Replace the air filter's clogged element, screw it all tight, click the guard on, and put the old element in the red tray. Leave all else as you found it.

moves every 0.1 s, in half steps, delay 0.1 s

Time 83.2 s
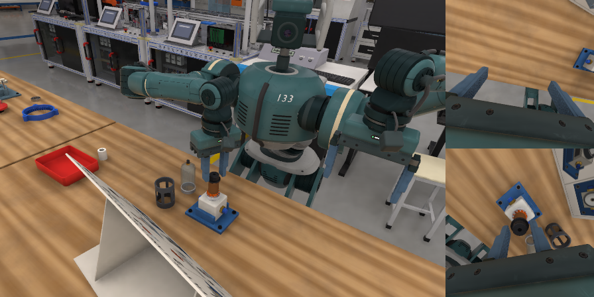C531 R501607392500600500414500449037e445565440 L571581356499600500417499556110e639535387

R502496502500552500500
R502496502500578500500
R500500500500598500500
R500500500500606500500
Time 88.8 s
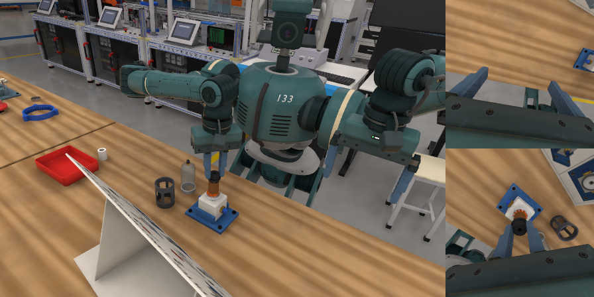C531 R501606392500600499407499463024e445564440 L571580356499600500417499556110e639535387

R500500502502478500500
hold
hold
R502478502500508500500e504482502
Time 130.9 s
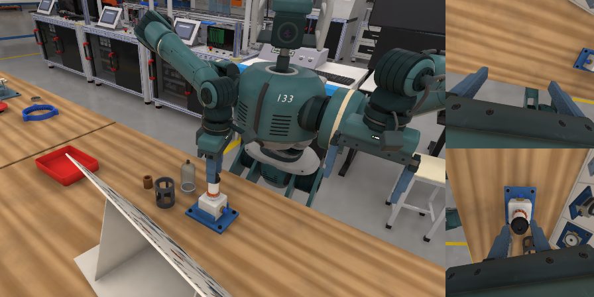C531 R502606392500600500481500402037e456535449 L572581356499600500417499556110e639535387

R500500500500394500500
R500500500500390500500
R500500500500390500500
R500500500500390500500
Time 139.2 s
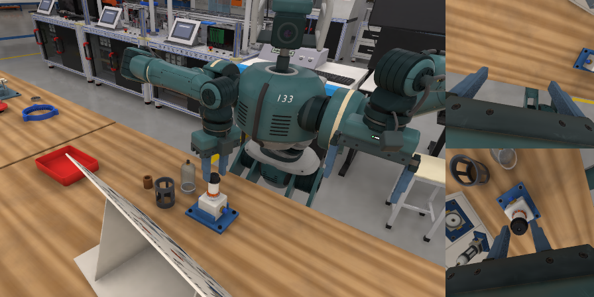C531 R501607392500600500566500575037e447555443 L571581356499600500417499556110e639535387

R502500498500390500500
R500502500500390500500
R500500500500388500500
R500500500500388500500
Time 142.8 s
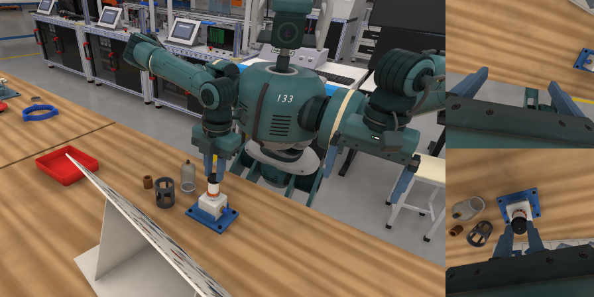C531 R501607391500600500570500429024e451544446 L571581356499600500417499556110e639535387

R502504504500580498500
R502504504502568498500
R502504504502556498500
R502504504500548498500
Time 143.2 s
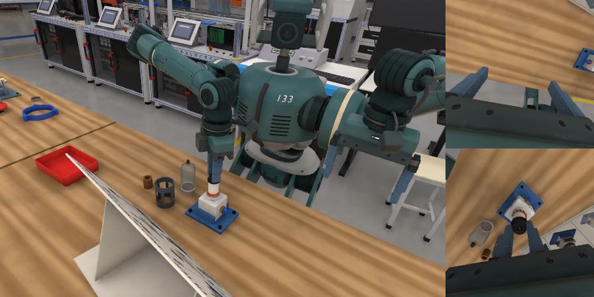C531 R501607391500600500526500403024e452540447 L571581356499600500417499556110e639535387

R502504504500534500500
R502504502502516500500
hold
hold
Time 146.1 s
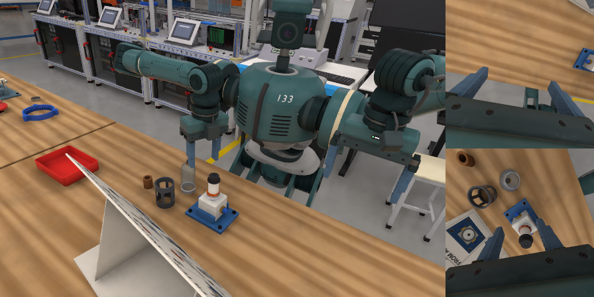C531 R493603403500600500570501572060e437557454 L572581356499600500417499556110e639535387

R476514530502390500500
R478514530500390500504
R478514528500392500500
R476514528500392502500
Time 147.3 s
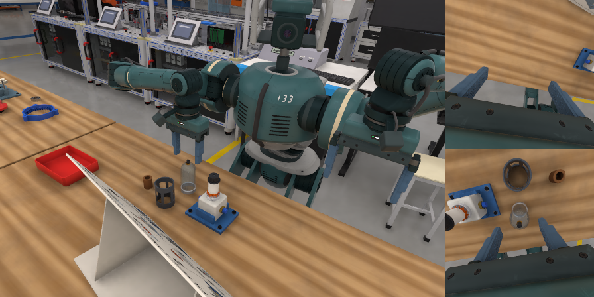C531 R482610417500600500417500556067e427570466 L572581356499600500417499556110e639535387

hold
hold
R500514500
R500532500
R500552500
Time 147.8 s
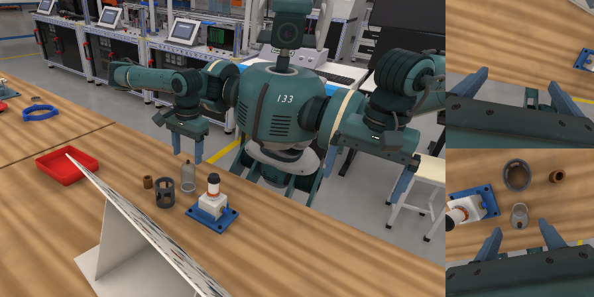C531 R482612417500600500417500556067e427571466 L572581356499600500417499556110e639535387

R500564500500498500500
R500566500
R500562500
R500550500
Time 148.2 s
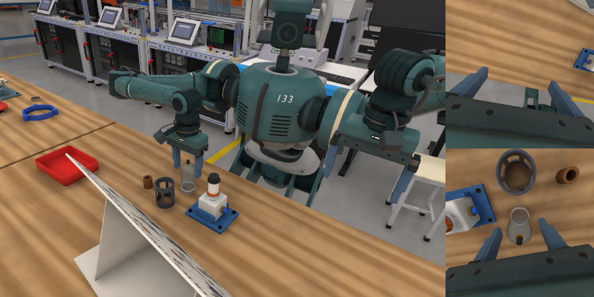C531 R482626417500600500416500555067e426579466 L571581356499600500417499556110e639535387

R502534500
R502516500
R500504500
hold
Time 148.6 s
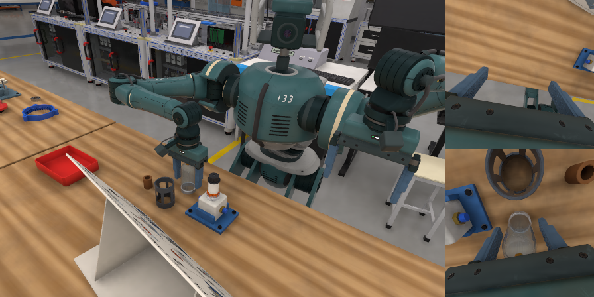C531 R482632417500600500417500555067e426581467 L572581356499600500417499556110e639535387

R500500500500500500460
R500500500500500500460
R500500500500500500460
R500500500500500500460
R500500500500500500460
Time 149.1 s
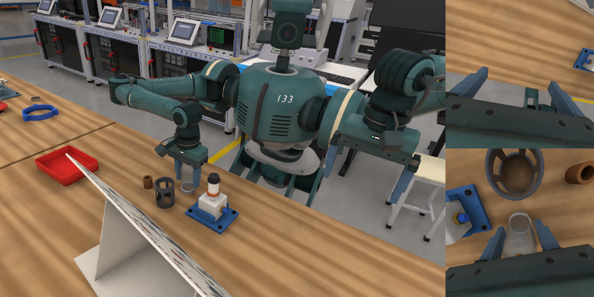C531 R482632417500600500417500555045e426581467 L571581356499600500417499556110e639535387

R500500500500500500490
R500500500500500500490
R500500500500500500490
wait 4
R500478500500498500500
R500454500500492500500
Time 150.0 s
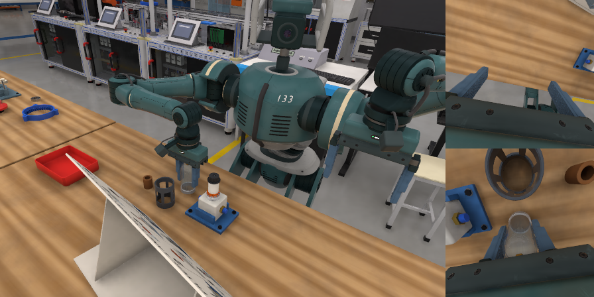C531 R482632417500600500416500555044e426580467 L571581356499600500417499556110e639535387

R500430498500478500500
R502414496500462500500e506450494
R504402494502452502500e511444487
R509398491502446502500e515442483
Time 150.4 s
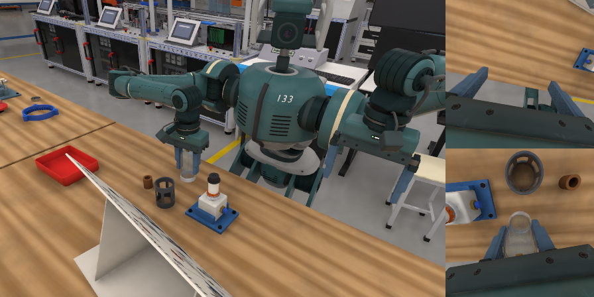C531 R482615416500600500407500536044e427571465 L571580356499600500417499556110e639535387

R516400479500442500500e524432480
R524406468500438500500e534424472
R540434451500436500500e544444451
R553466434500436502500e551474428
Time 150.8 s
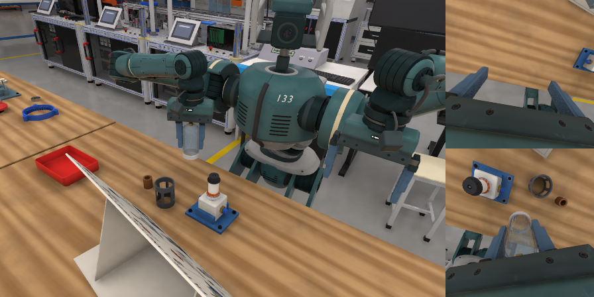C531 R486594411500600500400500492044e434557458 L571581356499600500417499556110e639535387

R557496426500444502500e554498420
R555514430500456500500e551508430
R544518443498468498500e540510449
R531514460498478500500
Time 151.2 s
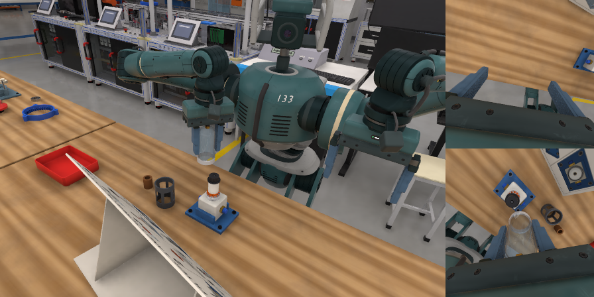C531 R498594396500600501411500455044e445557443 L572581356499600500417499556110e639535387

R516508479498488500500
hold
hold
hold
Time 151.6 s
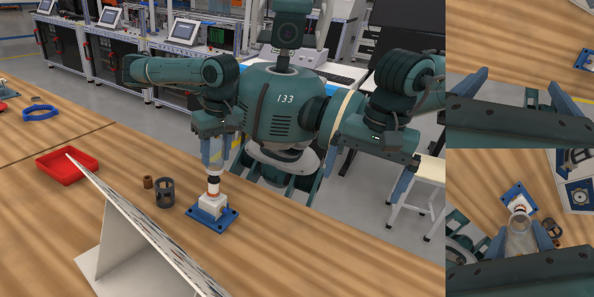C531 R501595392500600500415500448044e447558441 L572581356499600500417499556110e639535387

R502516498
R502534498
R502548500
R502556500
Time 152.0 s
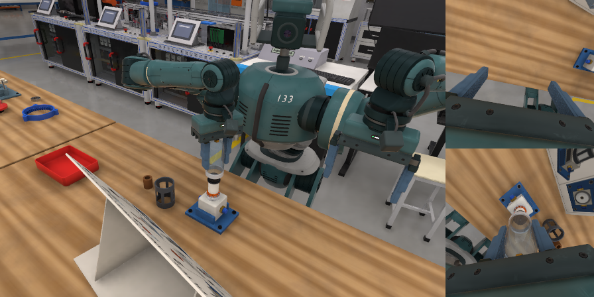C531 R502600392500600500414500448044e446561440 L572581356499600500417499556110e639535387

R500552500
R500544500
R500530500
R500520500
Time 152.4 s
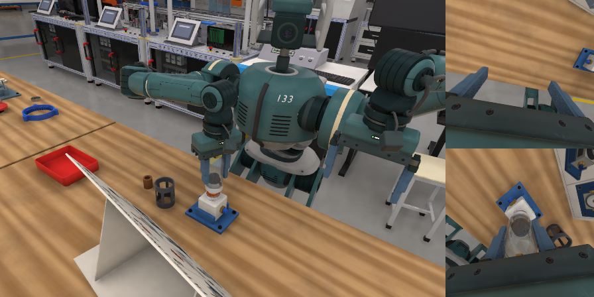C531 R502611392500600500414500448044e445566440 L571581356499600500417499556110e639535387

R500514500
R500512500
R500508500
hold
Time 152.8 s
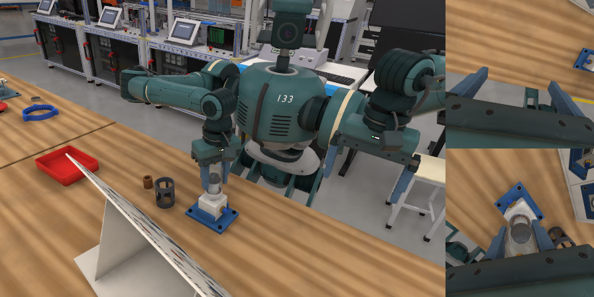C531 R502613392500600500414500448044e445567439 L571581356499600500417499556110e639535387

hold
R500502502502530498500
R500502502502564498500
R500502502502590498500e502482504
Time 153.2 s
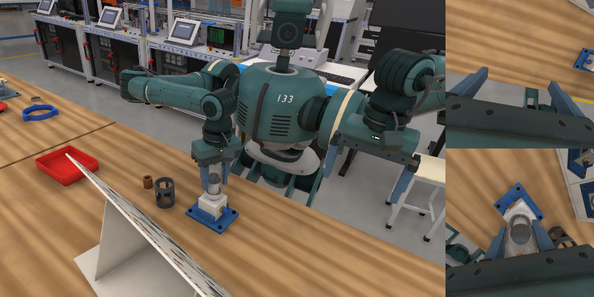C531 R501613391500600500407500462044e445567440 L571581356499600500417499556110e639535387

R500502502502606498500
R502502502502612498500
R502500502502614498500
R502498504500614500500
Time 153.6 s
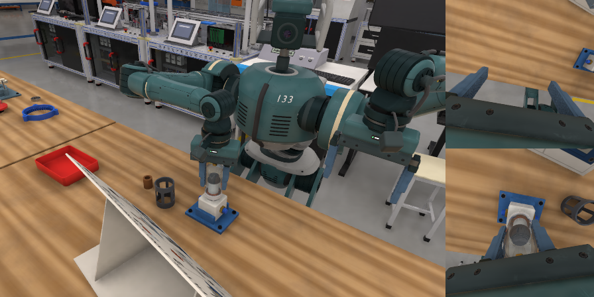C531 R501614391500600500408500538044e445563441 L571581356499600500417499556110e639535387

R502498504500614498500
R502498504500614498500e504476506
R502498504500614498500
R502498502500614498500
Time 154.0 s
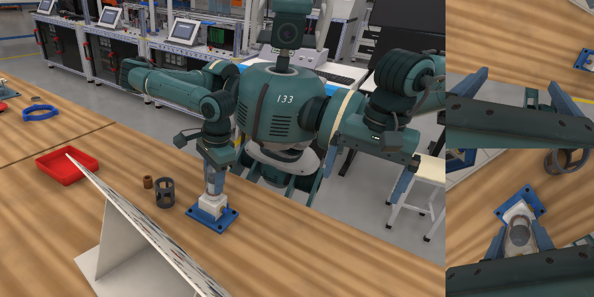C531 R501614391499600500468500595044e446559442 L571581356499600500417499556110e639535387

R502498502500614498500
R502498502500616498500e505472508
R502498504498614498500
R502500504498612498500
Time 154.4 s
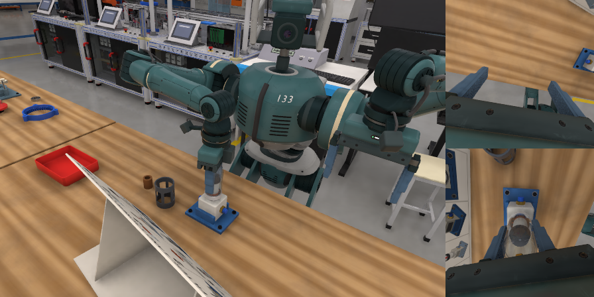C531 R501614392499600500551500586044e447553443 L571581356499600500417499556110e639535387

R502500502498614498500
R502500502498614500500
R502500502498614500500
R502500504498614500500e511468511
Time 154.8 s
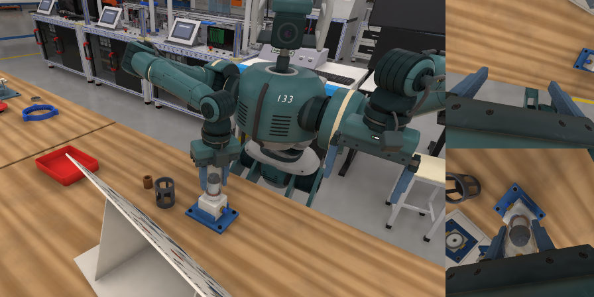C531 R501614392500600501598500519044e449549444 L571581356499600500417499556110e639535387

R500500504498614500500
R500500504498612500500
R500500504498612500500
R500500504500614500500e521464510
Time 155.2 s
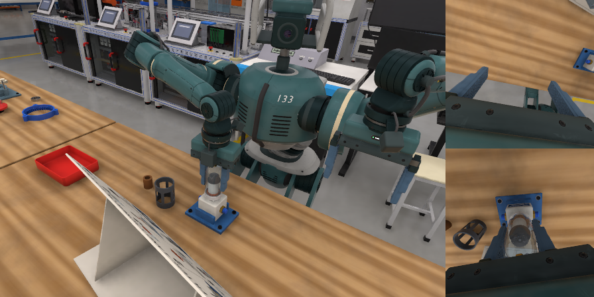C531 R502614392500600500579500439044e452542446 L572581356499600500417499556110e639535387

R500500504500614502500
R500500504500614502500
R500500504500610502500
R500500504500596502500
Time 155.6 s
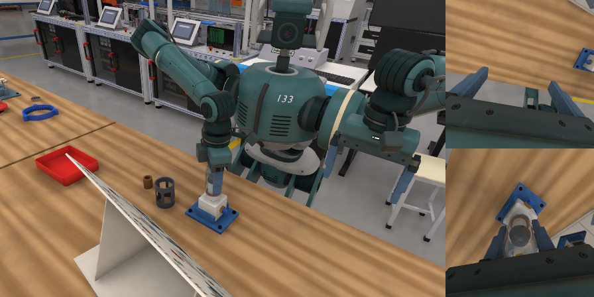C531 R502614391500600500506500400044e457535447 L571581356499600500417499556110e639535387

R500500506500578502500
R500500506500546502500
hold
hold
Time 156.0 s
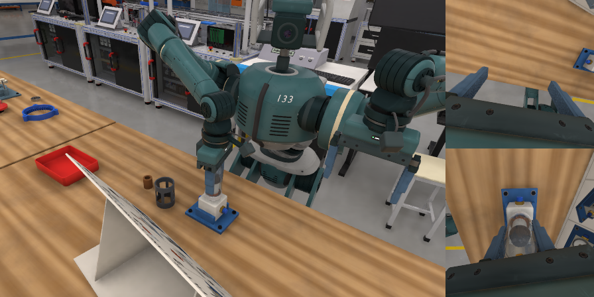C531 R502614391500600500460500408044e460532448 L571581356499600500417499556110e639535387

R500500502500500500500
hold
hold
hold
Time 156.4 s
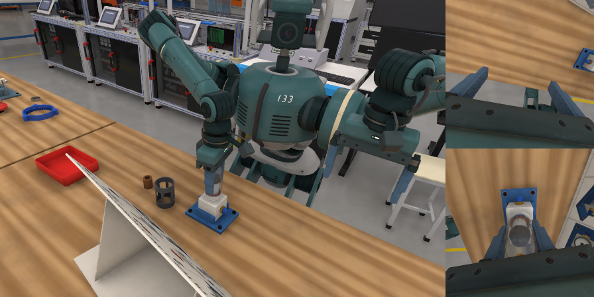C531 R502614391500600500459500409044e460532448 L571581356499600500417499556110e639535387

R500500500500500500500
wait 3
R500500500500500500514
R500500500500500500512
hold
hold
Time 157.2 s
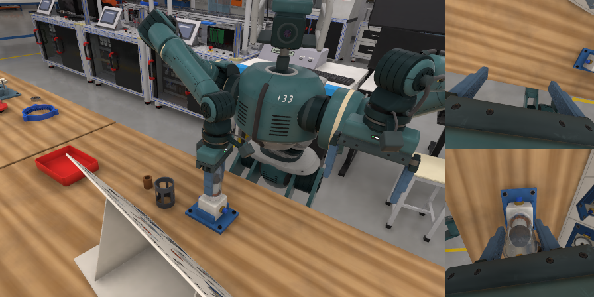C531 R502614391500600500459500409056e460532448 L572581356499600500417499556110e639535387

hold
R500500502500478500500
R500500504500450502500
R500500504500424502500
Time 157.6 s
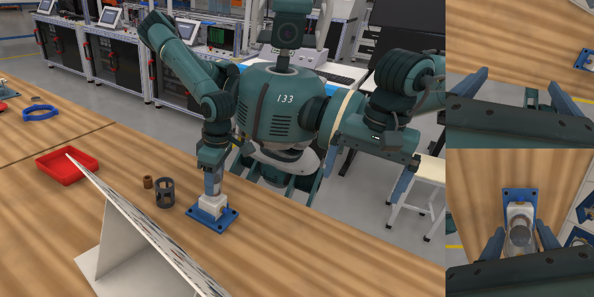C531 R502614392500600500476500403056e459533448 L571581356499600500417499556110e639535387

R500500502500404500500
R500500502502394500500
R500500500500392500500
R500500498500390500500
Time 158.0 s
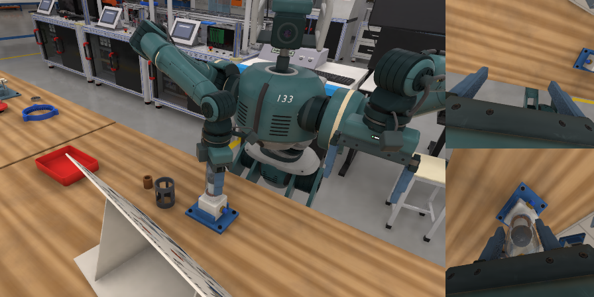C531 R502614392500600500549500413056e454540446 L571581356499600500417499556110e639535387

R500500500500390500500
R500500500500392500500e486524495
R500500500500392500500
R500500500500392500500
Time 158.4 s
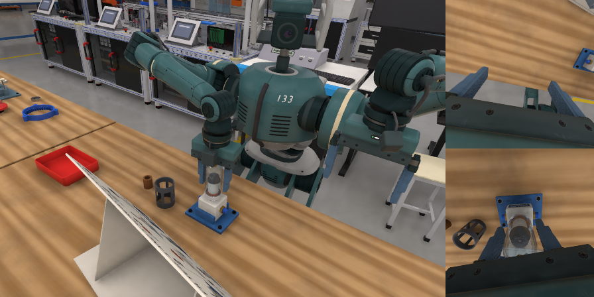C531 R502614392500600500597500477056e450546445 L572581356499600500417499556110e639535387

R500500500500392500500
R500500500500390500500
R500500500500390500500e492522493
R500500498500390500500
